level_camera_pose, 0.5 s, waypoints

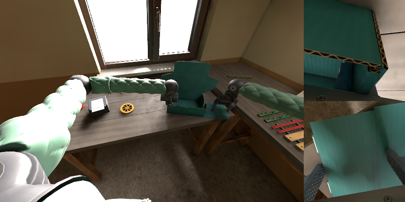R 484 588 549, -6 100 3, -100 -6 7, 102. L 119 581 607, 5 94 33, -99 0 16, 9. Base. Head 17 42. Camera 604, 0 67 74, 100 0 0
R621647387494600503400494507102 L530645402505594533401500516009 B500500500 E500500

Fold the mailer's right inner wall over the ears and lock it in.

R620647387494597523401492507100 L530648402505594534401500515005
